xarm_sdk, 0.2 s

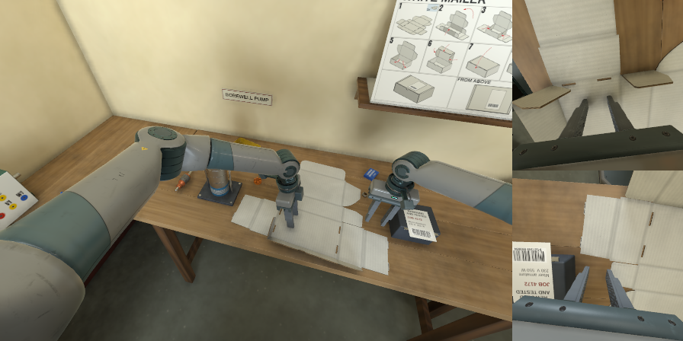R 639 -339 36, 0 0 -100, 22 98 0, 40. L 615 -52 17, -4 -20 -98, 98 -22 0, 46. Base. Camera 132 11 729, 70 10 -71, 15 -99 0
right.set_servo_cartesian([638.9, -339.4, 36.1, 179.8, -0.1, 167.4])
right.set_gripper_position(266)
left.set_servo_cartesian([614.5, -51.8, 16.7, 180.0, 11.6, 77.2])
left.set_gripper_position(304)
base.move(0.0, 0.0, 0.0)

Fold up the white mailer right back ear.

right.set_servo_cartesian([640.4, -340.3, 35.6, 179.8, -0.1, 167.3])
left.set_servo_cartesian([614.2, -51.8, 1.2, 179.9, 11.8, 77.2])
base.move(0.0, -0.1, 0.0)
